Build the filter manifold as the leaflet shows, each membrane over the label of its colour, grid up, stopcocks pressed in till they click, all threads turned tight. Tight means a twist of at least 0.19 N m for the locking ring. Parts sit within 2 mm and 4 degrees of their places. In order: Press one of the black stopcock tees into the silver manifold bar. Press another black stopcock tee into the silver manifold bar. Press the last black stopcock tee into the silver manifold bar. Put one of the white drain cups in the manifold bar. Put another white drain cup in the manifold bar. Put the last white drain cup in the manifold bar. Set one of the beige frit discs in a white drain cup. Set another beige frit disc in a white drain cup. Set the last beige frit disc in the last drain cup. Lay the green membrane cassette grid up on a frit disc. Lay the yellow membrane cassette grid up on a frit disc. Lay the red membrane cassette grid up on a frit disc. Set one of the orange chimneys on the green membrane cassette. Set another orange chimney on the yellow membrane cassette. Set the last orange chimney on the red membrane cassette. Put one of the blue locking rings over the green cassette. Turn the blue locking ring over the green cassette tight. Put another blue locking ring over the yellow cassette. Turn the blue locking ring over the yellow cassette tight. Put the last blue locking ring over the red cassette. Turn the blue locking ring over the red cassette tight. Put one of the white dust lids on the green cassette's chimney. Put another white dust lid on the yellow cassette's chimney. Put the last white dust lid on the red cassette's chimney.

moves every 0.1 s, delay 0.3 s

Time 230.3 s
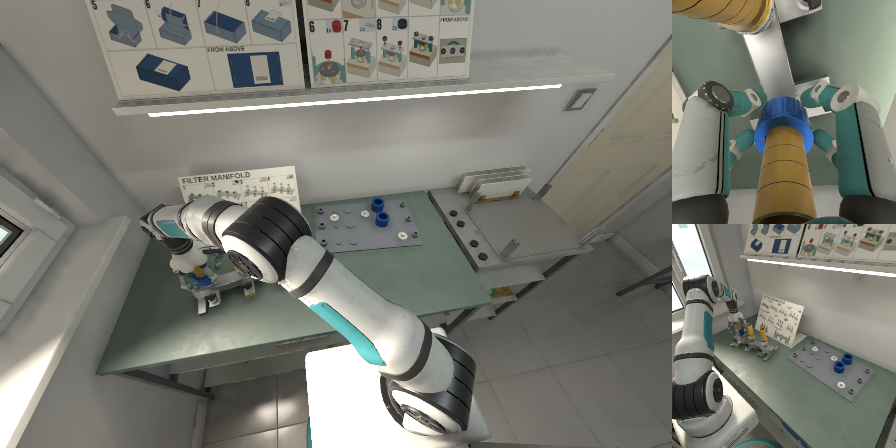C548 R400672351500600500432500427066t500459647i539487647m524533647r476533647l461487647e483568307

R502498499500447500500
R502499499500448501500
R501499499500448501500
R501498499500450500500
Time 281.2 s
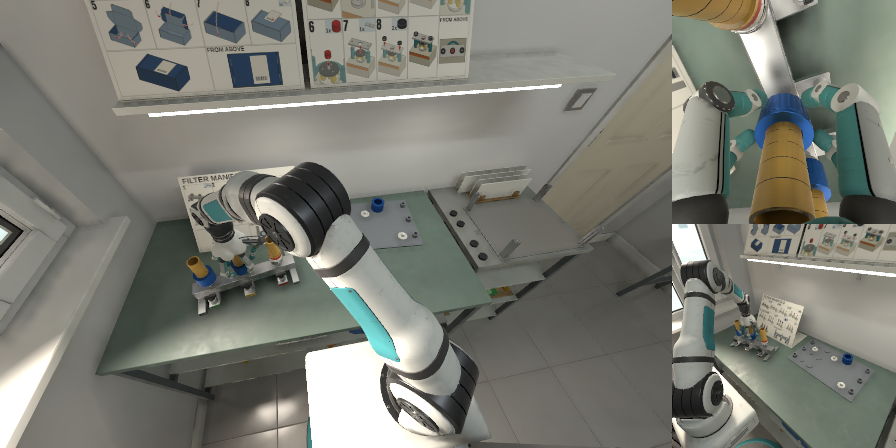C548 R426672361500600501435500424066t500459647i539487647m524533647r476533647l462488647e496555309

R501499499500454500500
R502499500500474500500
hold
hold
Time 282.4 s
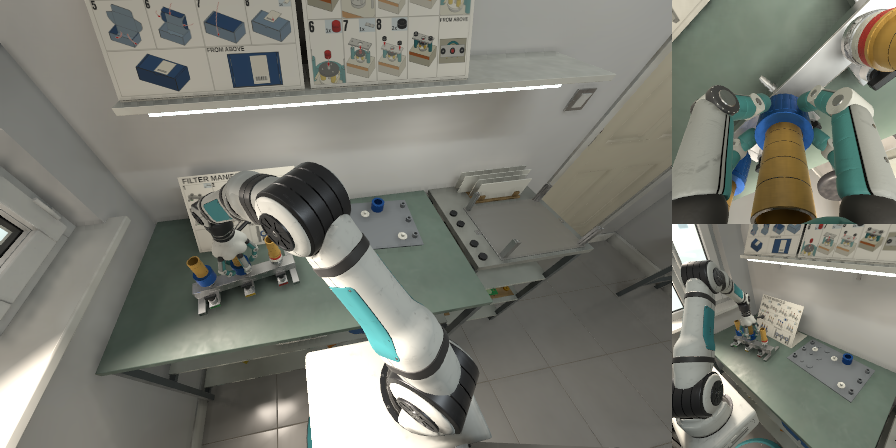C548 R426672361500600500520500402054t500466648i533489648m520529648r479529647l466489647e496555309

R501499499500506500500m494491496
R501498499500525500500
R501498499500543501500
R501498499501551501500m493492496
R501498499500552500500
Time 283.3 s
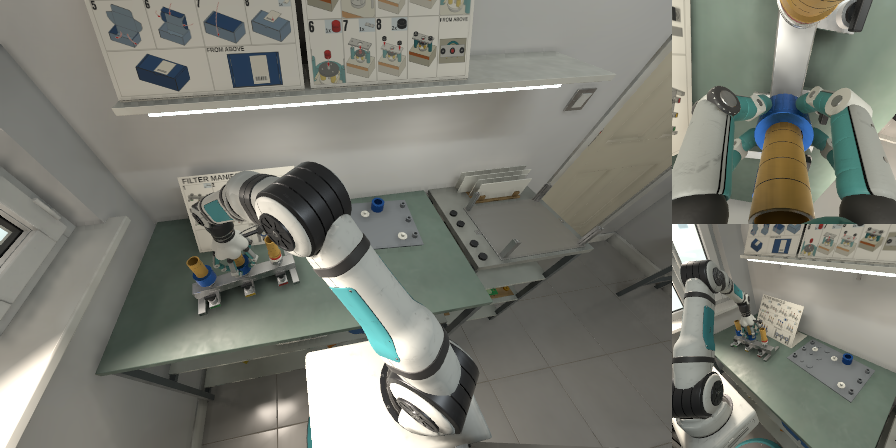C548 R426672361500600500450500414053t500466647i532489647m520528647r480529646l467490647e496555309

R501498499500552501500
R501498500500552501500
R501498500500552500500
R501498500500552500500
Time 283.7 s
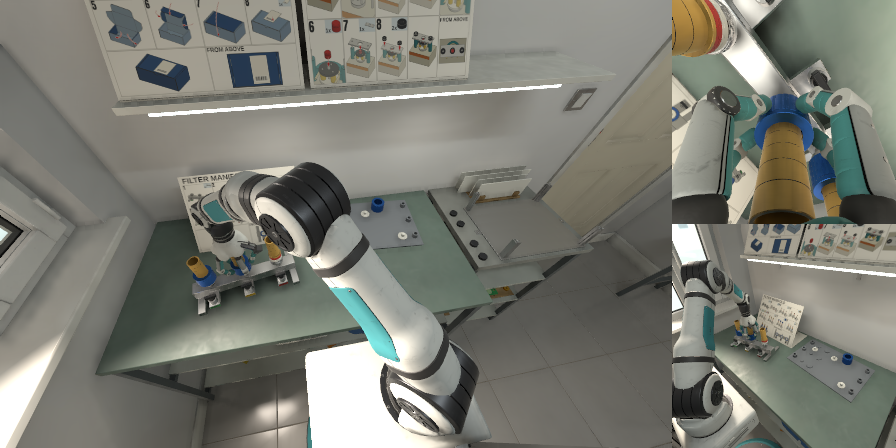C548 R426672361500600501401500483053t500466647i532489647m520528647r480528646l467490647e496555309

R501498500500552501500
R501497500500552501500
R501497500500552501500
R501498500500552501500
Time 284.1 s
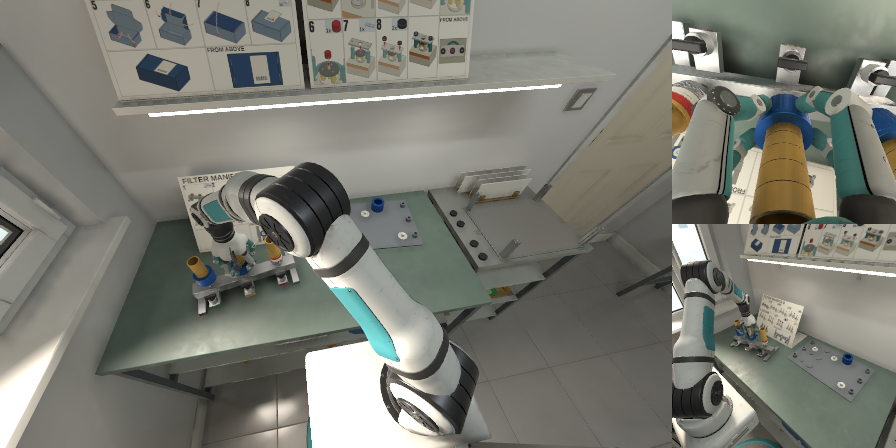C548 R426672361501600500413500549053t500466647i532489647m520528647r480528646l467489647e496555309

R501497500500552500500
R501497500500552500500
R501497499501552501500t500507497i491505496r503491497l510502496
R501497499501553501500i492507497m491495497l511500496
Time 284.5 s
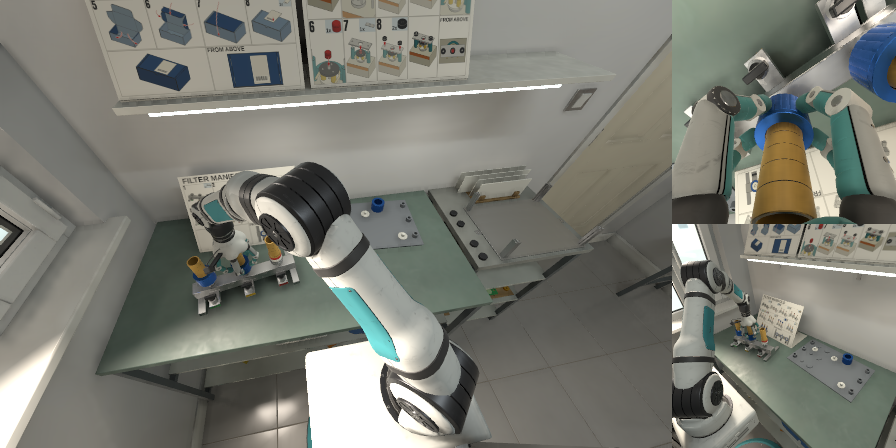C548 R426672361500600500472500596053t500466647i532489647m520528647r480528646l467489647e496555309

R501497499500547500500
R502498500500527500500i493509497m488496497r502490497l512497497
hold
R502499499500502500500r500489497
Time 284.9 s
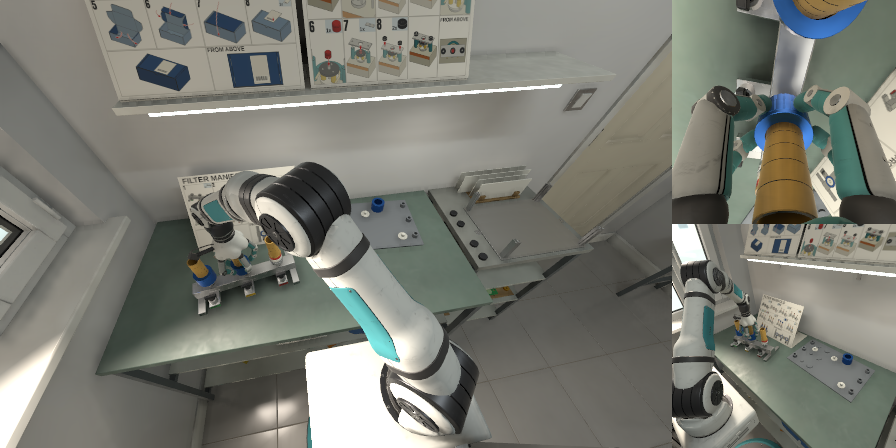C548 R426672361500600501547500588053t500466647i531487647m523526646r481529646l466492646e496555309

hold
Rt500505499i495505498m494497498r501493498l507500498
Rt500501500i499501500m498499500r503500500l502500500
Rt500499500i501500500m500501500r502502500l499500500
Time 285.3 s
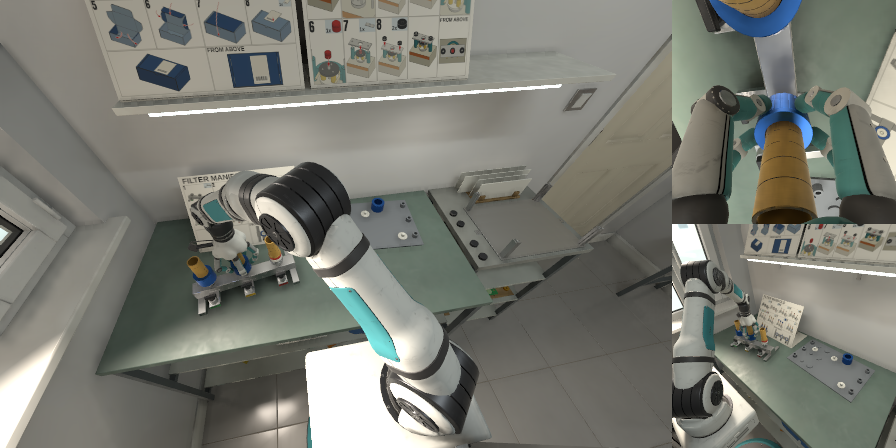C548 R426672361500600500566500575053t500466646i531488647m521527647r480529646l467489647e496555309

Rr502502500l499500500
Rt500499500m500501500r501502500l499500500
Rt500499500i501500500r500502500l499500500
Rt500496500i503499500m502503500r498504500l496499500
Rt500494500i506499500m502505500r497503500l495499500
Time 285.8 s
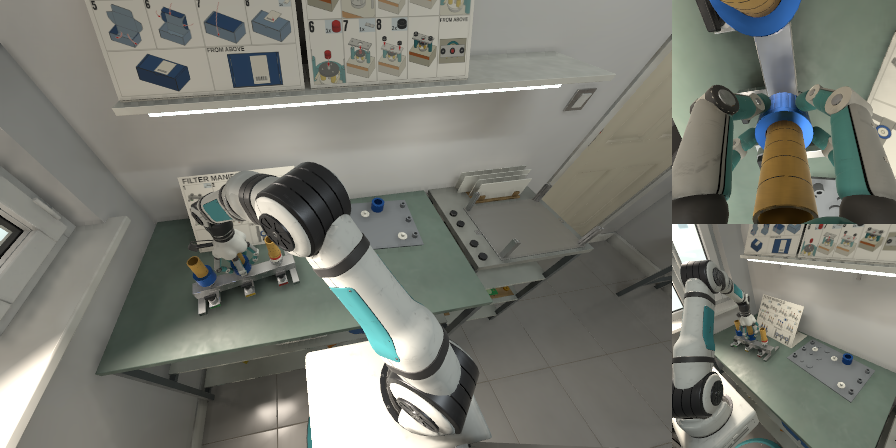C548 R426672361500600500566500575056t500464647i533487647m523528647r480530647l466489647e496555309

Rt500496500l496499500
Ri503500500r498500500
R501496499
R501488499i500501500
R501478499r499500500
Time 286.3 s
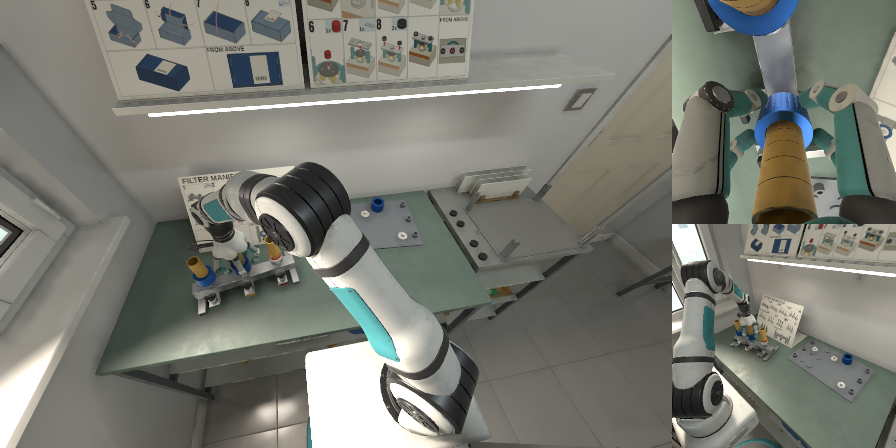C548 R426672361500600500566500575065t500459647i538486647m524532647r478534647l461488647e496555309

R501470499
R501464499
R501461499
R502461499t500498500i502500500m500501500r499501500l499499500
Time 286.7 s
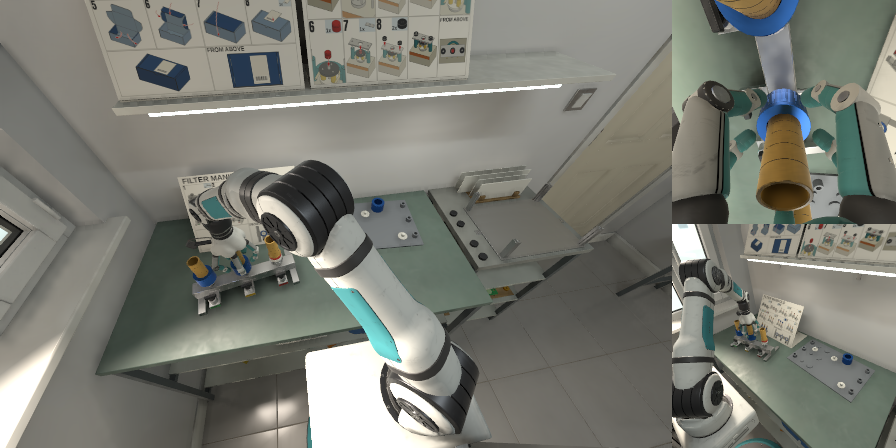C548 R426667361500600500566500575066t500459647i539487647m525533647r477533647l461488647e498554308

R503463500r499502500l498499500
R507469503500499500500
R515480509500498500500
R524490516500497500500
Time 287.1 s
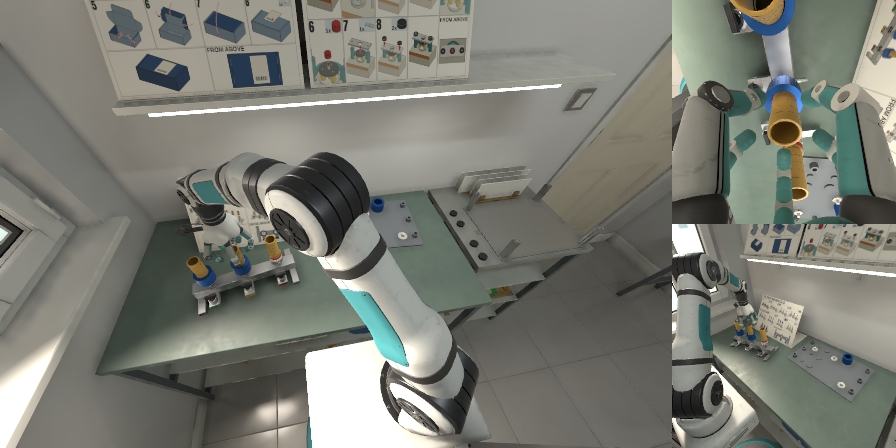C548 R426650361500600500566500575068t500458647i540487647m525534647r476534647l460487647e503548304

R534497523500496500500
R541501527500495500500
R544502530500494500500
R545502531500494500500
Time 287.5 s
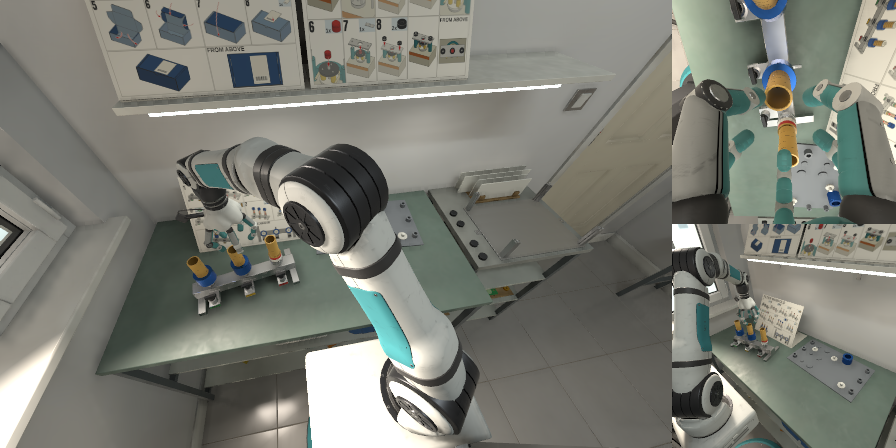C548 R433642367500600500564500577069t500457647i541487647m525534647r475535647l459487647e509545305

R545503531500494500500
R545504530501494500500
R544508530501494499500
R544511530500494499500
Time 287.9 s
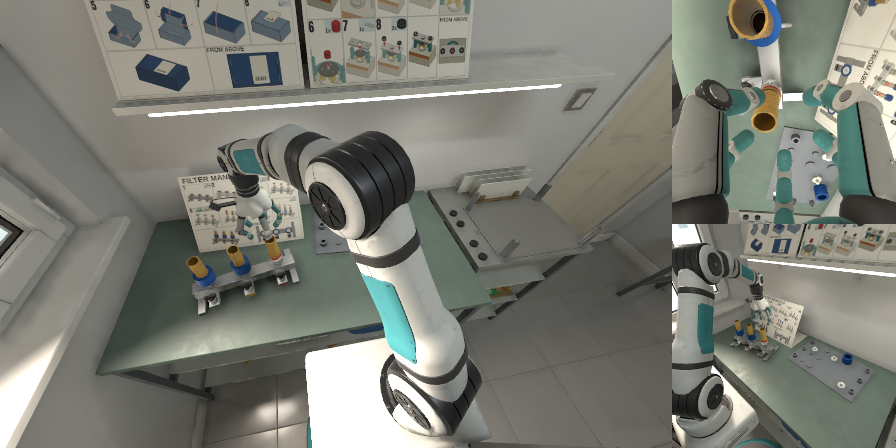C548 R452644380499600500557500582070t500457647i541487647m525534647r475535647l459487647e516543309

R543514530500494500500
R543514529501494500500
R544514529501494500500
R544514529500494500500
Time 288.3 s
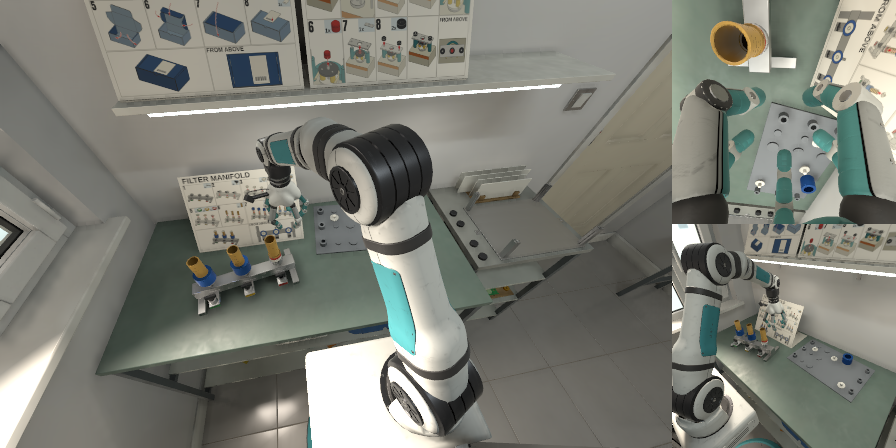C548 R468647392500600500550500587070t500457647i541487647m525534647r475535647l459487647e520544313

R543515529500494499500
R543514530501494499500
R543514530501494500500
R543514529501495500500
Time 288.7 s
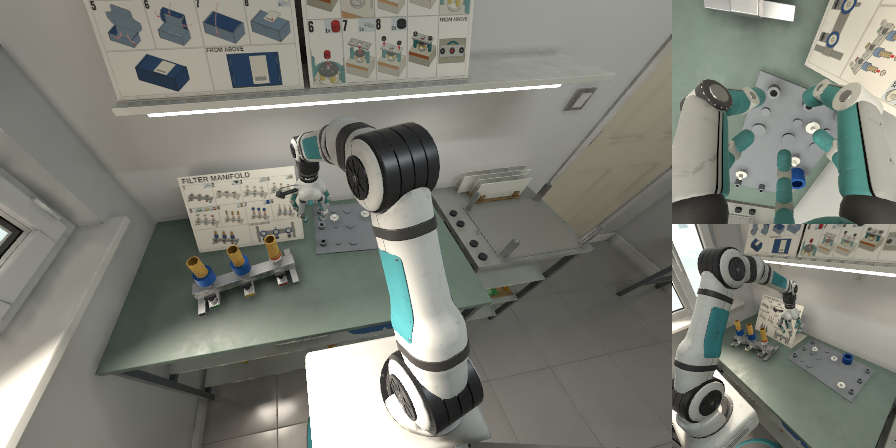C548 R487654405499600500542501591070t500457647i541487647m525534647r475535647l459487647e525547321

R543514529500495500500
R543514530500494500500
R544514530501494500500
R544514529501494499500
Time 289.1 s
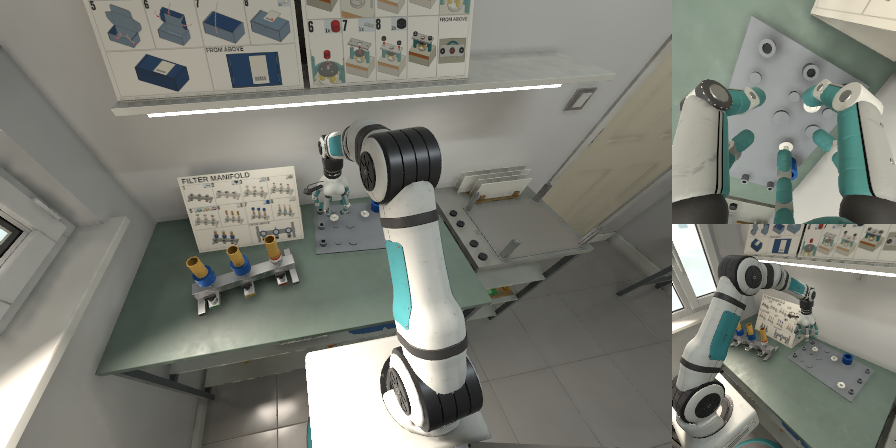C548 R505661418500600500534500594070t500457647i541487647m525534647r475535647l459487647e530553330

R543514529501494499500
R543515529501494500500
R543514529500495500500
R542514529500495500500
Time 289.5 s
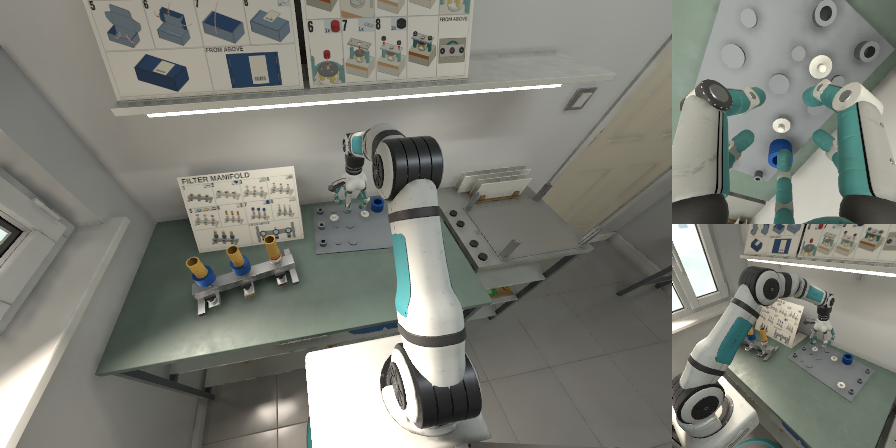C548 R523667431500600500525500597070t500457647i541487647m525534647r475535647l459487647e537562339

R539513527501495500500
R534511523501495500500
R526508517501496499500
R517505510
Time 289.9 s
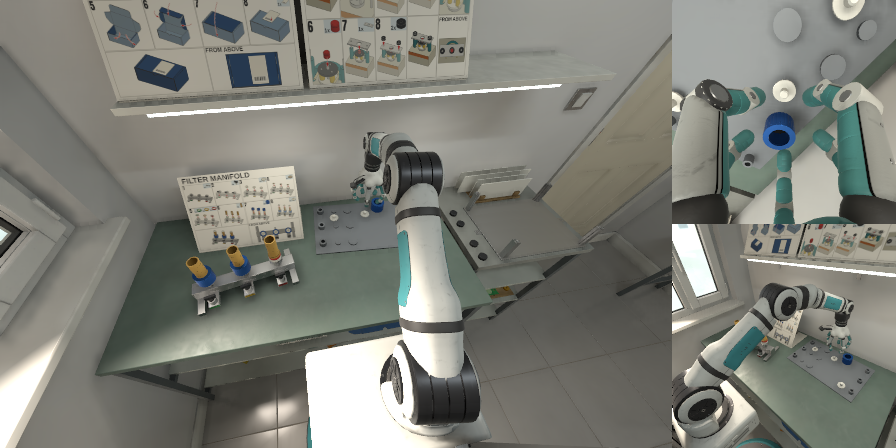C548 R541674445500600500517501599070t500457647i541487647m525534647r475535647l459487647e544575349

R508501504501499500500
hold
R500499499500500500500
hold
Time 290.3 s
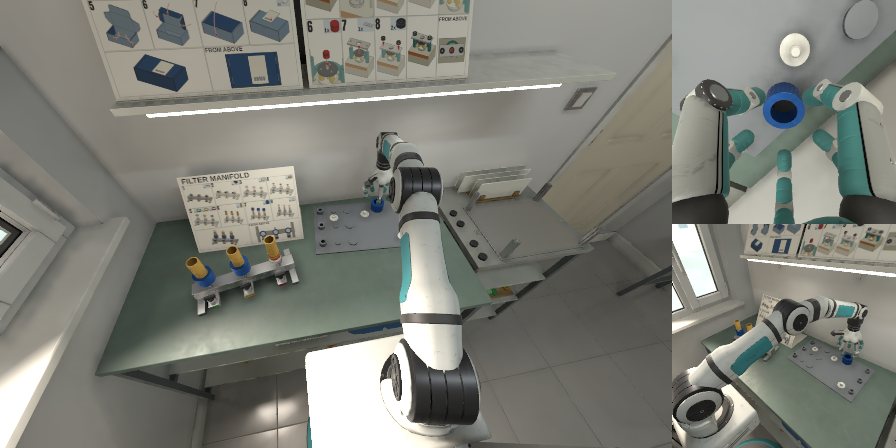C548 R553678452500600500511500599070t500457647i541487647m525534647r475535647l459487647e549587354

hold
hold
hold
R499500499
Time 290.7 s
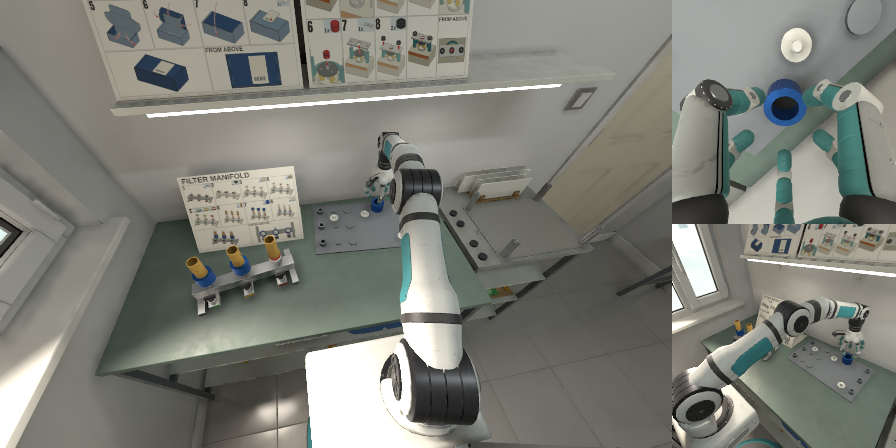C548 R553678453500600500511500599070t500457647i541487647m525534647r475535647l459487647e550588354

hold
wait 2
R500509499
R500519498
R500527498
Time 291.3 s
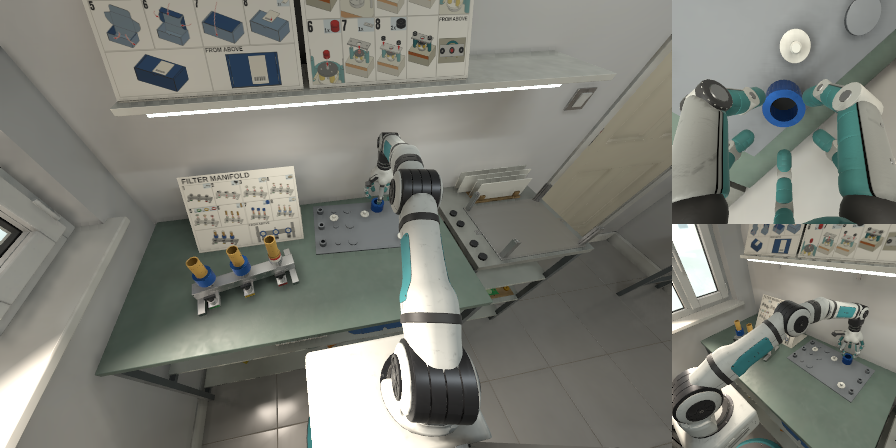C548 R553679453500600500511500599070t500457647i541487647m525534647r475535647l459487647e550588354

R501529499
R501526499
R501518499
R500508498
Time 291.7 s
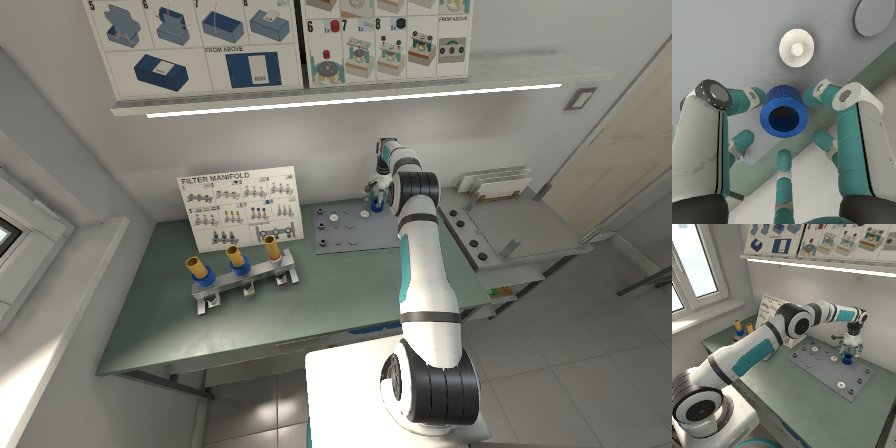C548 R553686453500600500511500599070t500457647i541487647m525534647r475535647l459487647e550592356

R500502498
hold
Rt500502500i497501500m498497500r501498500l503501500
Rt500506500i494502500m496495500r503495500l506502500
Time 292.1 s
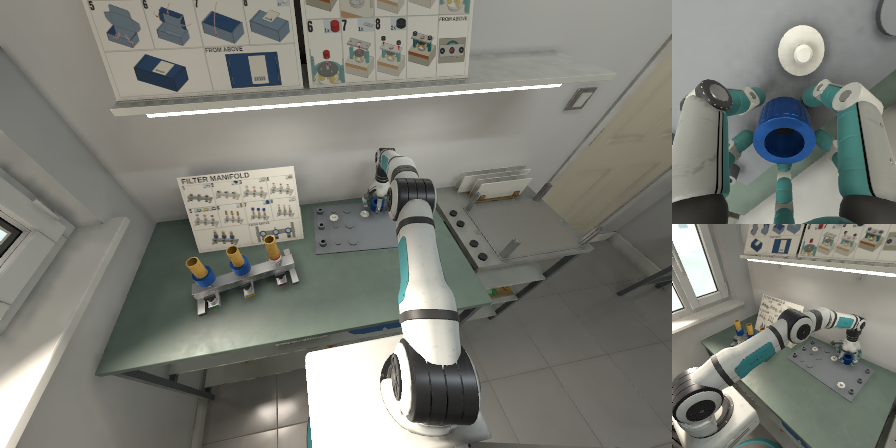C548 R553694453500600500511500599070t500457647i541487647m525534647r475535647l459487647e550596357

hold
Rt500506500i494502500m496495500r503495500l506502500
Rt500506500i494502500m496495500r503495500l506502500
Rt500506500i494502500m499499500r503495500l506502500
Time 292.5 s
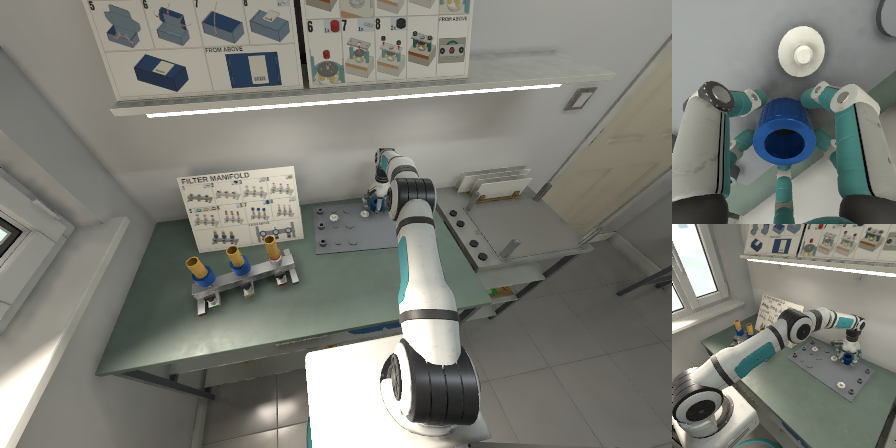C548 R553694453500600500511500599060t500462647i536489647m522530647r477531647l463488647e550596357

Rt500501499i497501499m500500499r501500499l501500499
Rt500504498i494502497m495493497r504495497l507502497
Rt500507497i489503496m492488495r507491496l511504496
Ri489503496l511504496
Ri490503496m492490496
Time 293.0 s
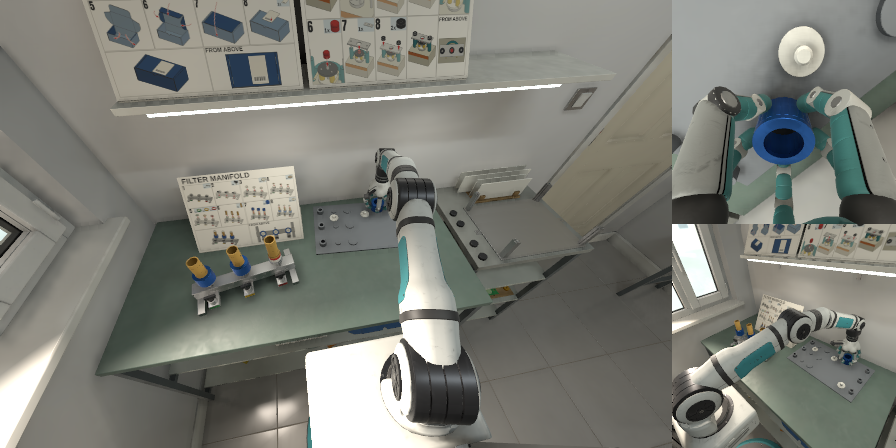C548 R553694453500600500511500599055t500466647i533490648m521529648r479529648l466489648e550596357

Rm492491496
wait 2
R500488498
R498479497500499500500
R492475492500496500500
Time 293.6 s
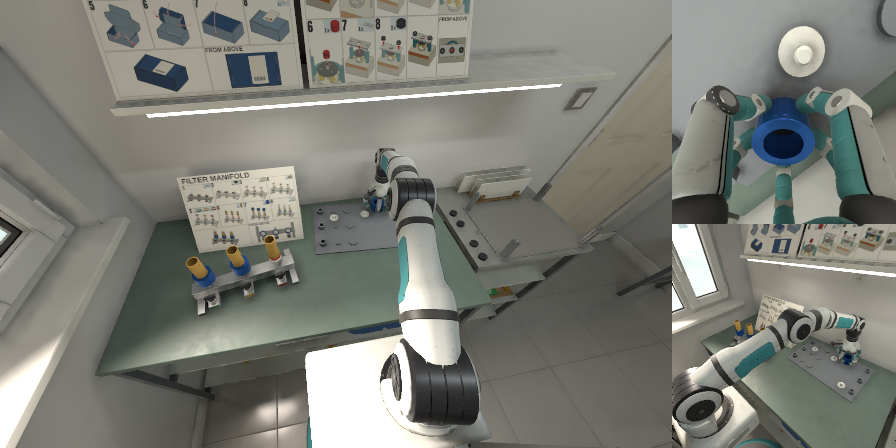C548 R553695453500600500511500599053t500466646i532490647m520527647r479528647l467489647e550596357

R484477485500493500500
R473477477500489500500
R465479471500485500500
R461480468500484500500
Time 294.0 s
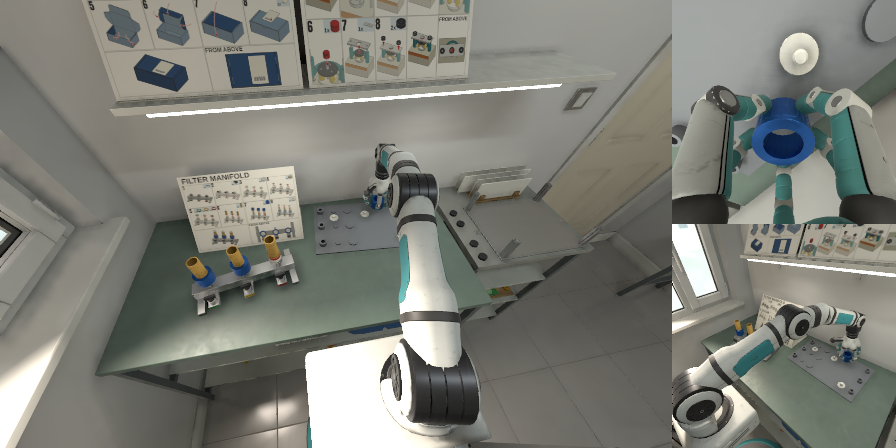C548 R550687451500600500507500600053t500466646i532490647m520528647r479528647l467489647e548586354

R461480467500483500500
R461480467499483500500
R461480467499483500500
R461480467500483500500
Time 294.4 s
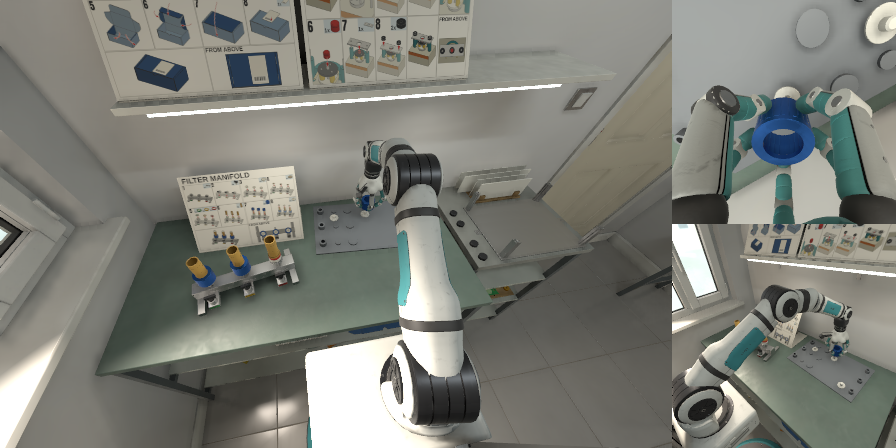C548 R538679440500600501488499599053t500466646i532490647m520528647r479528647l467489647e543573348

R462480467500484500500
R462480467499484500500
R462480468499483500500
R461480468499483500500
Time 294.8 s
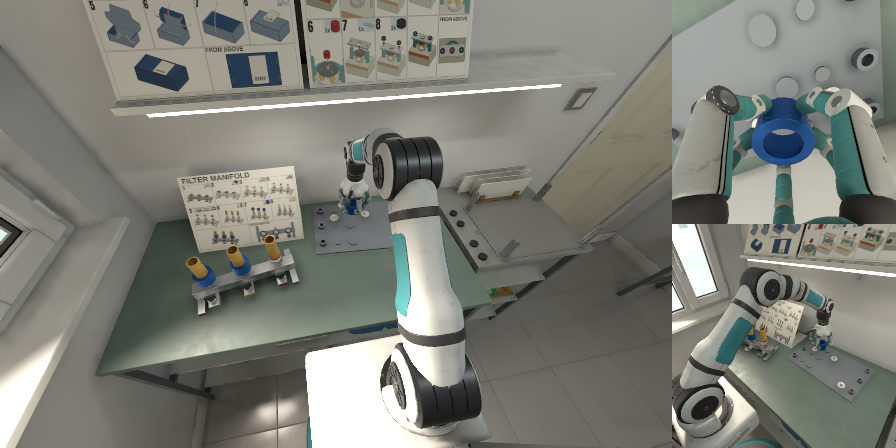C548 R520671426500600501463499593053t500466646i532490647m520528647r479528647l467489647e535559337

R462480467499483501500
R462480467500483501500
R462479467500484500500
R461480467499484500500
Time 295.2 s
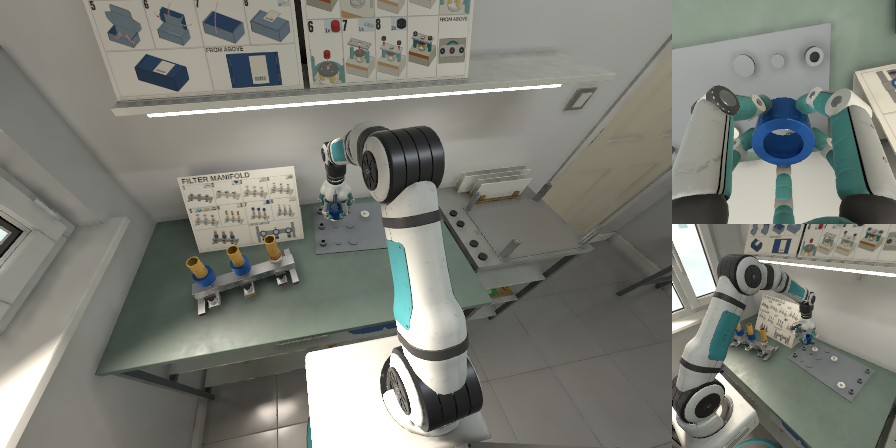C548 R503663413501600500441500581053t500466646i532490647m520528647r479528647l467489647e529551327

R462480467499483500500
R462480468500483501500
R462480467500483501500
R462480467499483500500
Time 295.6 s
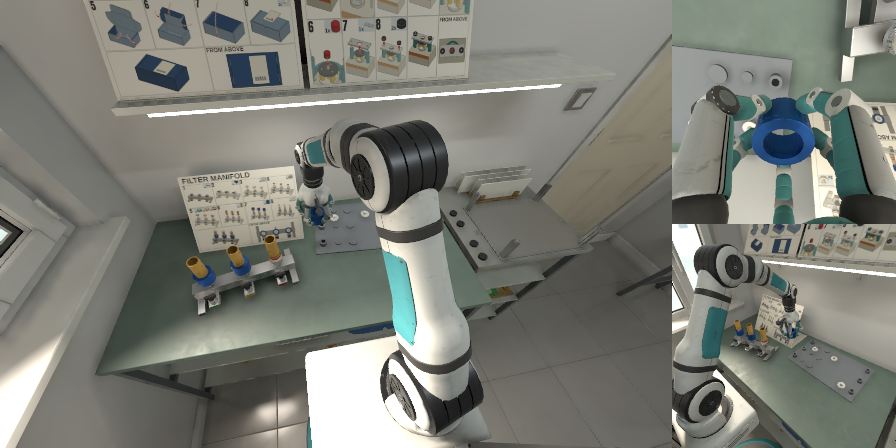C548 R486655399501600500423500564053t500466646i532490647m520528647r479528647l467489647e525544317

R462481468499484500500
R464486469500484500500
R467492472500485501500
R475497478499489501500
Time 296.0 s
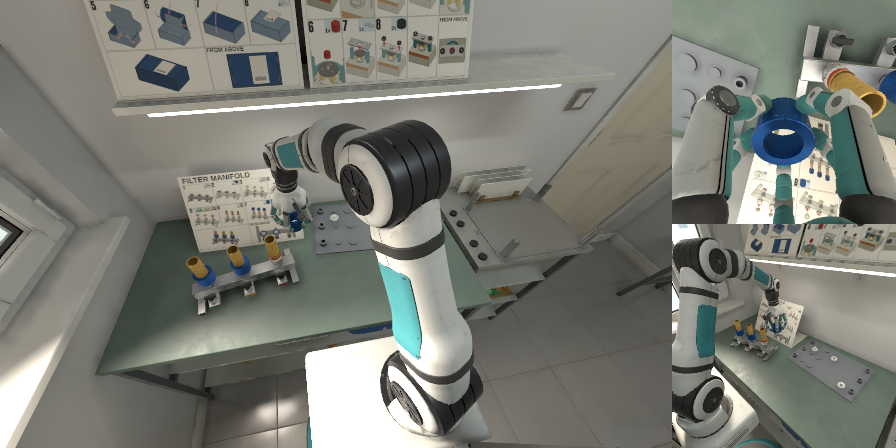C548 R469646385501600500409500542053t500466646i532490647m520528647r479528647l467489647e522541308

R483500485499493500500
R492501492500496500500
hold
R502498499500500501500i491504496m492492496r506491496
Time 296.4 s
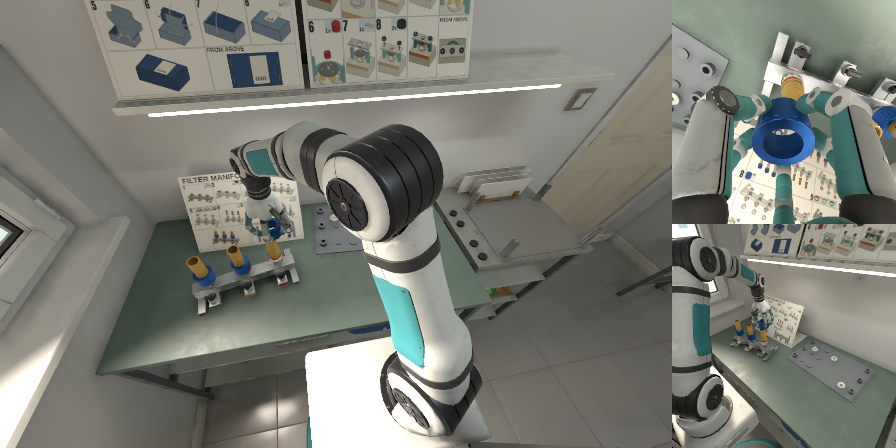C548 R454643372500600500402500521053t500466646i532490647m520528647r479528647l467489647e517540303

hold
R502500499
R502506499
R503512500
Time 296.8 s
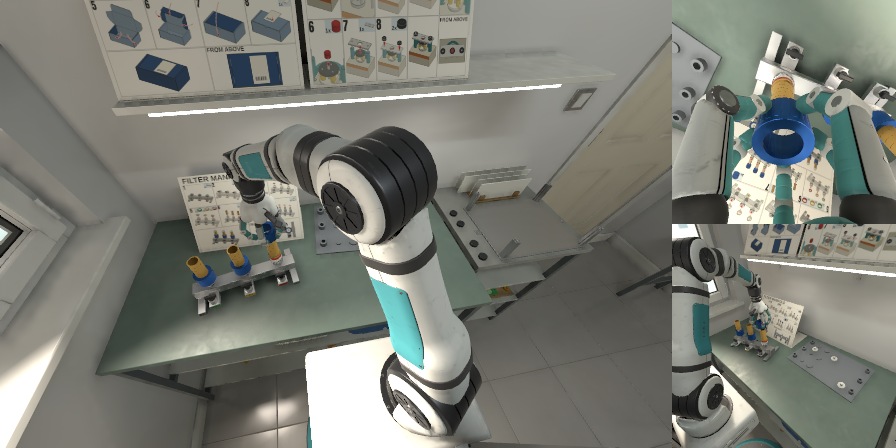C548 R452643371500600500402500518053t500466646i532490647m520528647r479528647l467489647e517540303

R503515500
R502516500
R501517499
R501517499
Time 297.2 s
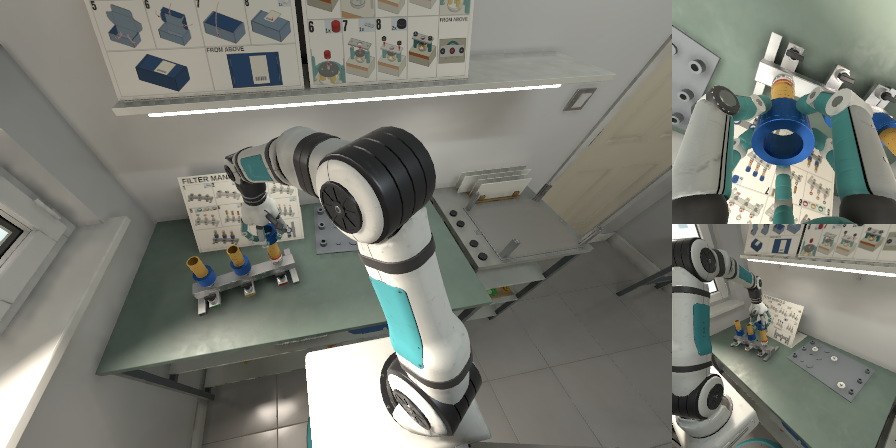C548 R453647371500600500402500518053t500466646i532490646m520528647r478528646l467489647e516541304

R501513499
R501510499i491503497r507492497l511505496
R501510499
R501513499
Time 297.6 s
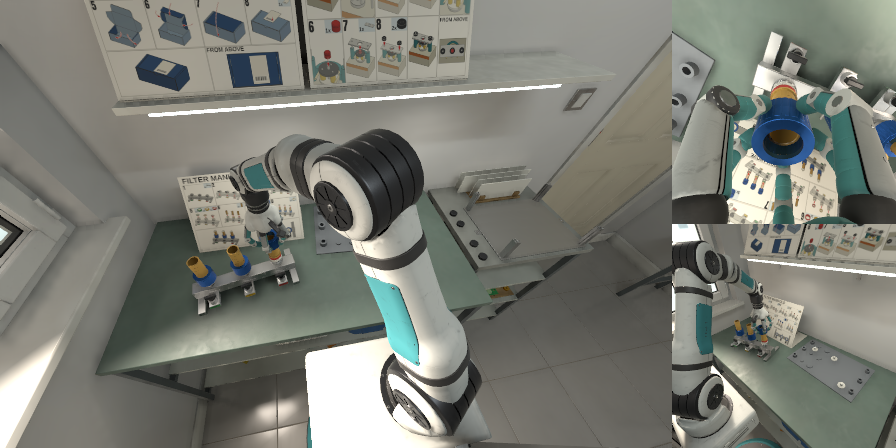C548 R453654371500600500402500518053t500466646i532490646m520528647r478528646l467489647e515542306

R501519499
R501523499
R501522499
R502519499
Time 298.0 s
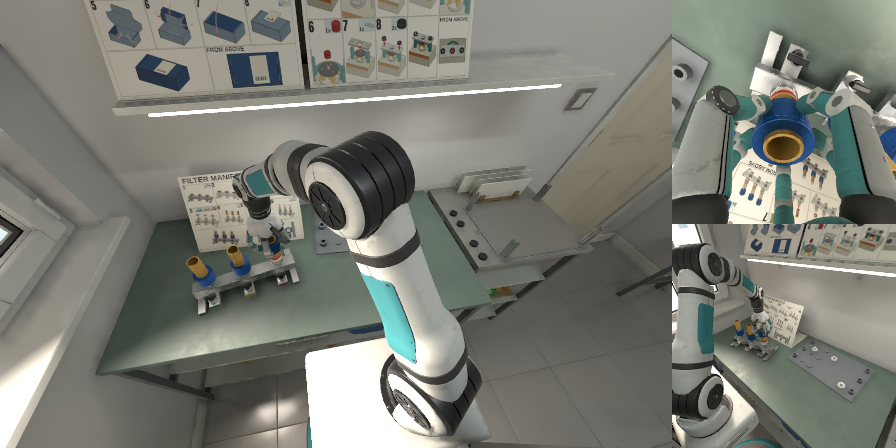C548 R453660371500600500402500518053t500466646i532490646m520528647r479528647l467489647e513544308

R502516499
R502513499
R501506499
hold
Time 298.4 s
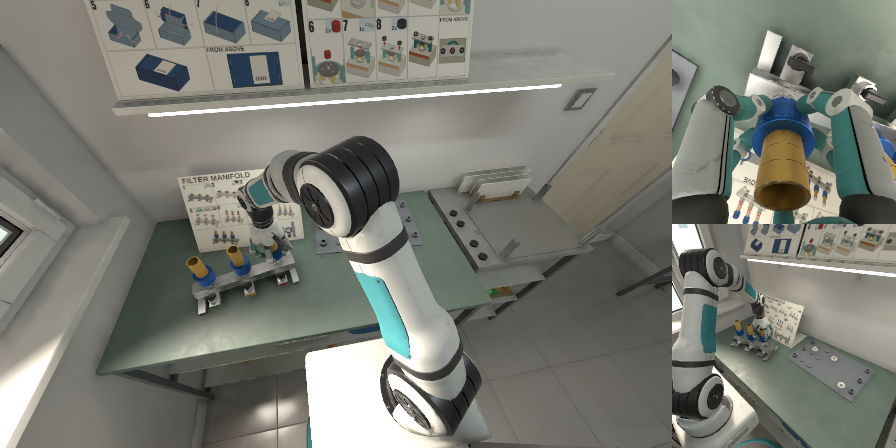C548 R453670371500600500402500518053t500466646i532490646m520528647r479528647l467489647e510547311

hold
R501499499500522500500
R501499499500544500500t500507498i491502497r508492496
R501499499500552501500
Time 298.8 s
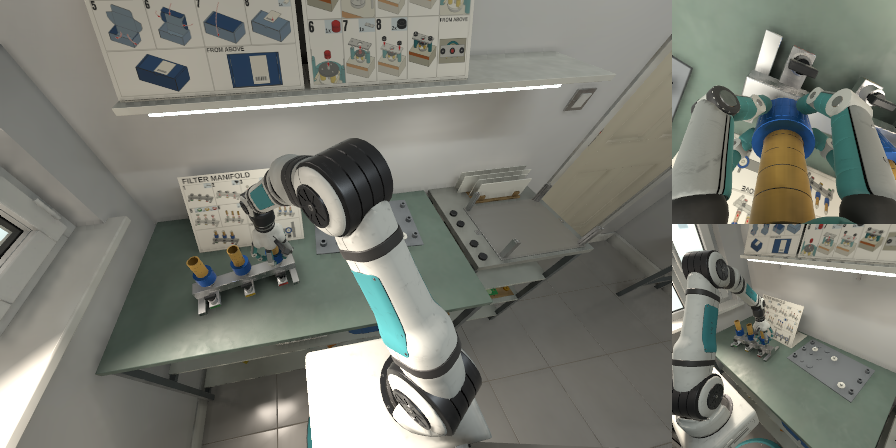C548 R453673371500600500402500518053t500466646i532490646m520528647r479528647l467489647e509548312

R502499499500552501500
R502499499499552500500
R501499499499552500500
R502499499500553500500
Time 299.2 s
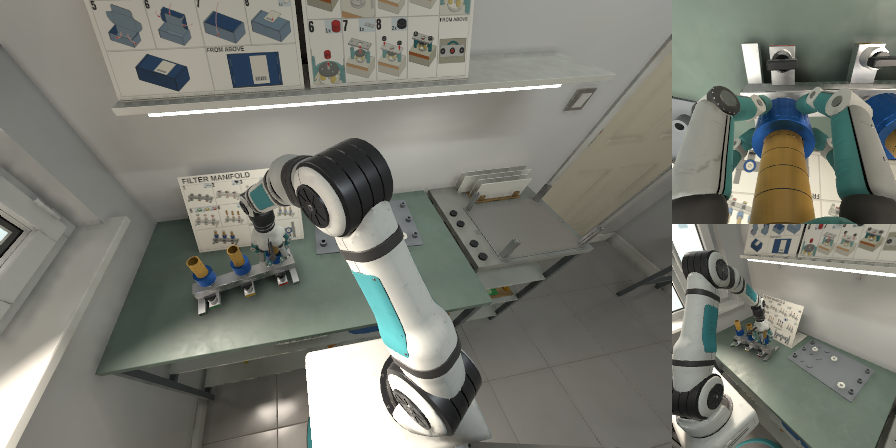C548 R453673371499600501430499571053t500467646i532490646m520528647r479529647l467490647e509548312

R502499499500553500500
R502499499500553500500
R502499499500552500500
R502499499500552500500
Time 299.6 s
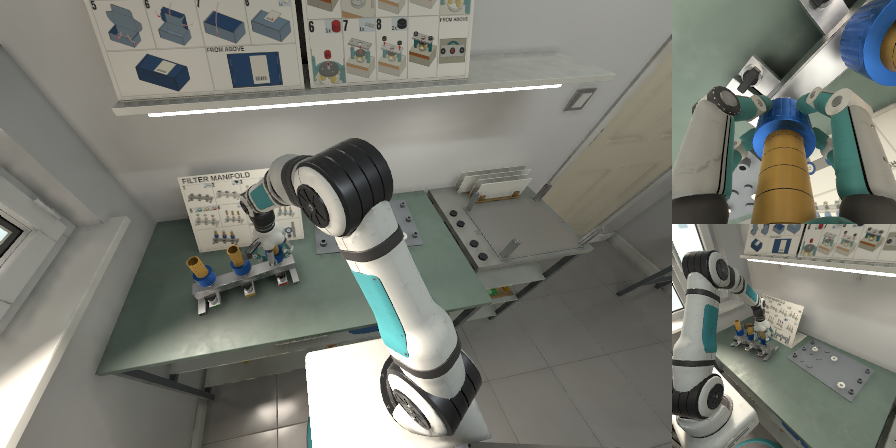C548 R453673371500600500491500600053t500467646i532490647m521528647r480529646l467490647e509548312

R502499499500553501500i490504497r505490496
R502499499500553501500
R502499499499552500500
R502499499499552500500
